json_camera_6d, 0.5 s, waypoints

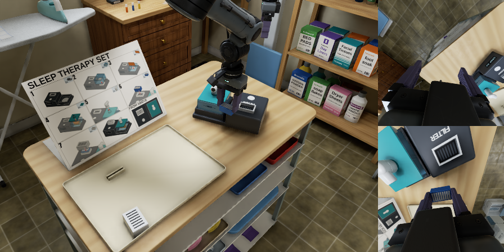R 133 -72 1026, -1 76 65, 79 40 -45, 49. L 319 -408 1275, -1 76 65, -15 64 -75, 94. Base. Camera 742, 1 -76 -65
{"right": {"position": [0.133, -0.072, 1.026], "rotation": [0.607, -0.514, 0.606, 0.794, 0.404, -0.454], "gripper": 0.049}, "left": {"position": [0.319, -0.408, 1.275], "rotation": [0.989, 0.103, -0.103, -0.146, 0.643, -0.752], "gripper": 0.094}, "base": [0.000, 0.000, 0.000]}

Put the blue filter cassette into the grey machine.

{"right": {"position": [0.213, -0.109, 1.070], "rotation": [0.383, -0.603, 0.700, 0.924, 0.254, -0.287], "gripper": 0.039}, "left": {"position": [0.319, -0.408, 1.275], "rotation": [0.989, 0.103, -0.103, -0.145, 0.642, -0.752], "gripper": 0.094}, "base": [0.000, 0.000, 0.000]}
